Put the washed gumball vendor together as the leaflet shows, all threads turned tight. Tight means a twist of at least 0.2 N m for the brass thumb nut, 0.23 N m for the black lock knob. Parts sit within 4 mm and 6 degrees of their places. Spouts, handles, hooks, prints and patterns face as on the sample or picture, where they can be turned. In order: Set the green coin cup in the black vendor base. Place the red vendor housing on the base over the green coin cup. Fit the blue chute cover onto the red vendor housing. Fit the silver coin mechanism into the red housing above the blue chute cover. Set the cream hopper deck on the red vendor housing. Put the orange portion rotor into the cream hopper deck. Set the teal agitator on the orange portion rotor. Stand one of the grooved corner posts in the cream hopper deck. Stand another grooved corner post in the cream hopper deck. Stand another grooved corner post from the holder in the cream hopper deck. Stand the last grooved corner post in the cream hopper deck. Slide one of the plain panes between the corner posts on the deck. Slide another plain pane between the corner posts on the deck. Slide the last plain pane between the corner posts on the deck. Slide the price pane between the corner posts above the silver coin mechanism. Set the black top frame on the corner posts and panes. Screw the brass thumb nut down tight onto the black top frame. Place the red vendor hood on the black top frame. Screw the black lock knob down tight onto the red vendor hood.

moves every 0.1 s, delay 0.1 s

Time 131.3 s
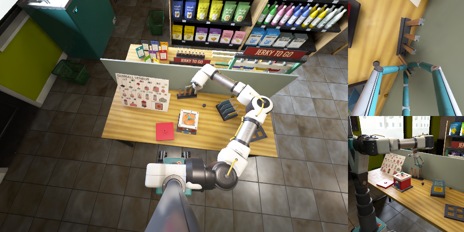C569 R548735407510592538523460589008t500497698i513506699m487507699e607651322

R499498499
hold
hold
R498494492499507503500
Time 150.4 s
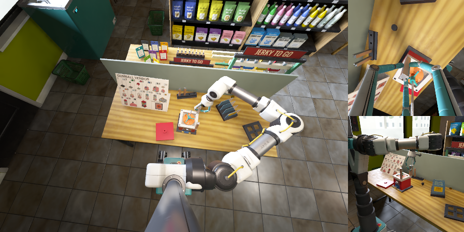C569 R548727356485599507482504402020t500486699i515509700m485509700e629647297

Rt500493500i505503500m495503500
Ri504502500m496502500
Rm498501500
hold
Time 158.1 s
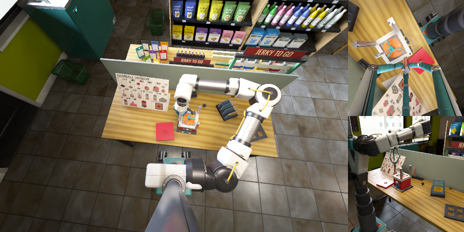C569 R512711337500600501406500465016t500485698i511507699m487507699e599627323

R499507492
R499504496t500506498i497498499m506494497
hold
hold
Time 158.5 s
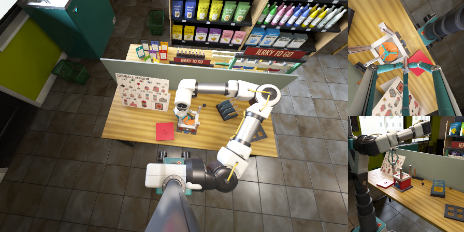C569 R511714330500600500406500467017t500484699i512507699m487507699e599628323

hold
R499500499501498500500t500507498i497497499m507493497
R499501498502496500500i497496499
R499504498502496500500m508493497
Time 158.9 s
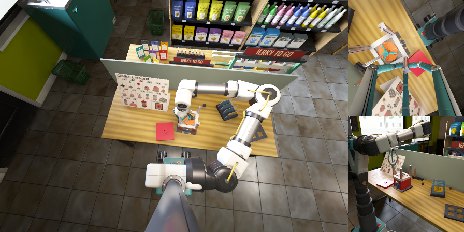C569 R511714330500600500406500465017t500484699i512507699m487507699e599628323

R499506498i496496498
R499508499i496497498e503501499
R499507499e503501499
R499504499t500508498
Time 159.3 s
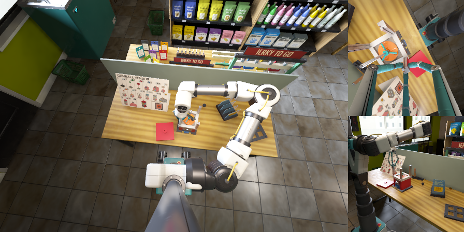C569 R511716330500600502407500463016t500484699i512506699m487507699e599629324

R499503499
Ri495496499m509491496
hold
Ri495497499
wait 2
R499499499
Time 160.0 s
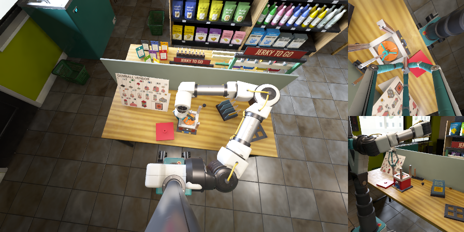C569 R511717330499600502407500463016t500485699i512506699m487507699e598629324

R499496499
R499493499
R499491499
R499492499
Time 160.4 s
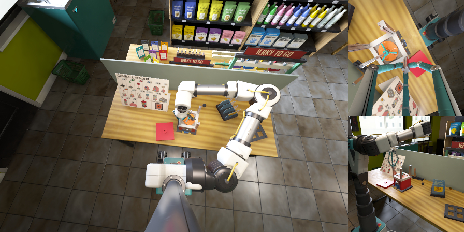C569 R511716330500600502407500463016t500484699i512506699m487507699e598628324

R499495499
hold
hold
R498500499500501499500
R498501498500502498500
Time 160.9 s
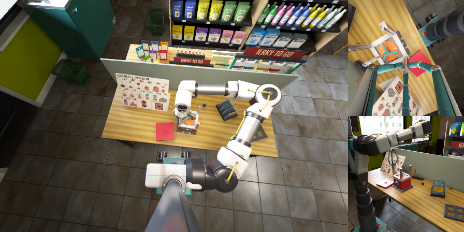C569 R512715330500600502407500463016t500484699i512506699m487507699e599628323

R498503499
R498505499
R498506499
R499506498
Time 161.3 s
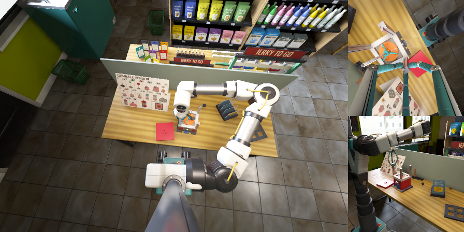C569 R511716330501600502407502464016t500484699i512506699m487507699e597628324

R499504498
R499503499
R499503499
hold
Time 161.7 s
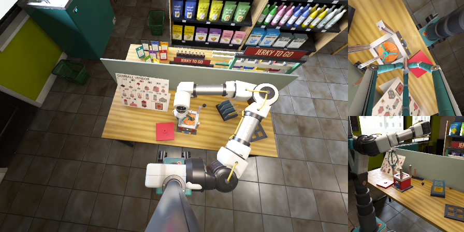C569 R511717330501600502407502464016t500484699i512506699m487507699e597628325

Ri496497499m508491497
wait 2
R499499499
R499496499
R499494499
R499492499
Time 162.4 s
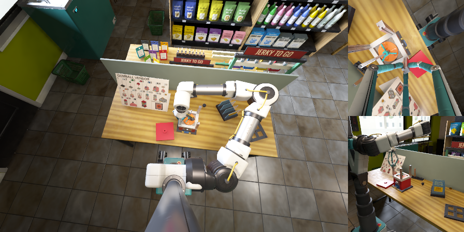C569 R511717330501600502407502464016t500484699i512506699m487507699e597628325

R499492499
hold
R499497499
hold
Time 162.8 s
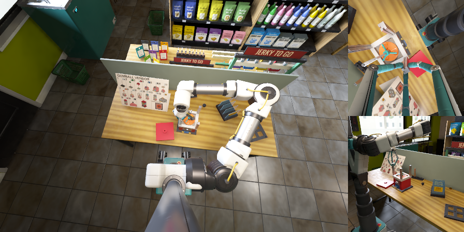C569 R511715330501600502407502464016t500484699i512506699m487507699e597627324

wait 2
R499500498500500501500
R500501498
R500503498
R500505498
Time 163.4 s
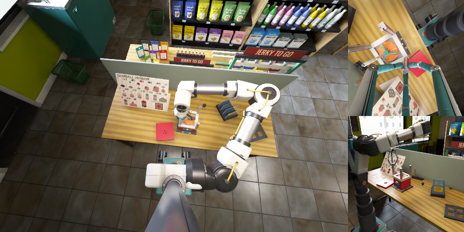C569 R511715330501600502407501464016t500484699i512506699m487507699e598628324

R499506499501500500500
R499506499
R499504499
R499503498
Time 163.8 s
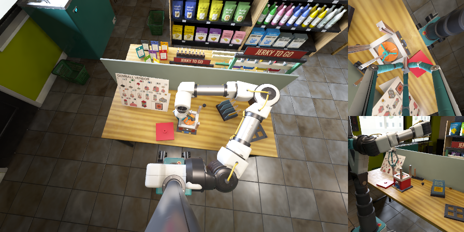C569 R512717330500600502407501464016t500484699i512506699m487507699e598629324

R499503499
hold
hold
R499499499
R499496498
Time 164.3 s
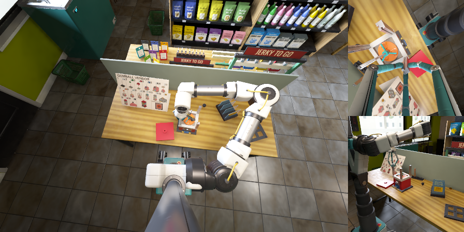C569 R511717330500600503407501464016t500484699i512506699m487506699e598629324

R499493499
R499492499
R499492499
hold
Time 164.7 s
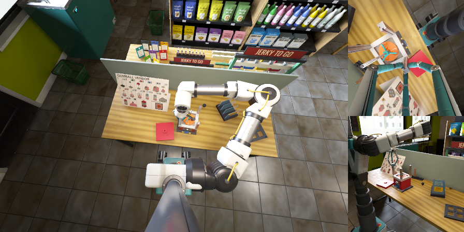C569 R511716330500600502407501464016t500484699i512506699m487506699e598628324

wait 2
R498499499
R498501500501500500500
R498503500
R498506500
